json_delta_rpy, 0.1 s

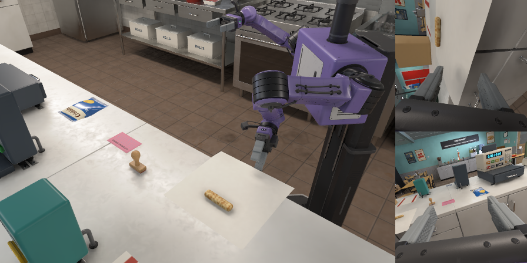R 424 -428 1187, 85 52 -7, 52 -85 -3, 94. L 347 219 898, 43 80 -42, -31 -31 -90, 65. Camera 592 1000 1595, -4 -82 -58, -100 6 -2

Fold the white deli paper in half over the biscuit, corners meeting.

{}
